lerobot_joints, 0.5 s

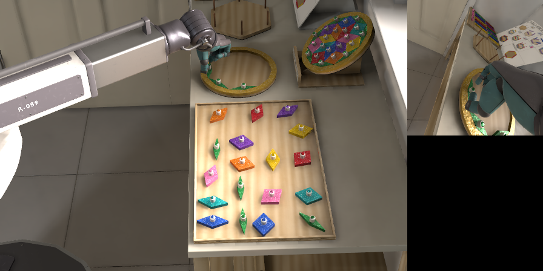R joints -44 90 169 25 -61 -44, 515 569 26, 1 0 -100, 14 99 0, 7, tips 18 29 104, 18 66 105, 6 35 83, -8 30 74, -18 32 65. Torso joints 511. Camera 874 -870 1154, -19 70 -68, 97 22 -4
{"j1.pos": -44.4, "j2.pos": 89.6, "j3.pos": 168.8, "j4.pos": 24.8, "j5.pos": -60.7, "j6.pos": -44.3, "grip.pos": 7, "thumb_x.pos": 17.6, "thumb_y.pos": 28.8, "thumb_z.pos": 104.3, "index_x.pos": 17.8, "index_y.pos": 66.1, "index_z.pos": 105.2, "middle_x.pos": 6.4, "middle_y.pos": 34.8, "middle_z.pos": 82.8, "ring_x.pos": -8.0, "ring_y.pos": 30.5, "ring_z.pos": 73.7, "little_x.pos": -17.9, "little_y.pos": 31.8, "little_z.pos": 65.4, "t1.pos": 511.4}

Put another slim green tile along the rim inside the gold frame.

{"j1.pos": -39.5, "j2.pos": 90.8, "j3.pos": 145.0, "j4.pos": 27.1, "j5.pos": -64.5, "j6.pos": -49.1, "grip.pos": 7, "thumb_x.pos": 17.3, "thumb_y.pos": 29.2, "thumb_z.pos": 104.3, "index_x.pos": 17.6, "index_y.pos": 66.1, "index_z.pos": 105.3, "middle_x.pos": 6.4, "middle_y.pos": 36.3, "middle_z.pos": 86.3, "ring_x.pos": -8.7, "ring_y.pos": 31.1, "ring_z.pos": 77.7, "little_x.pos": -18.5, "little_y.pos": 32.1, "little_z.pos": 69.3, "t1.pos": 511.4}
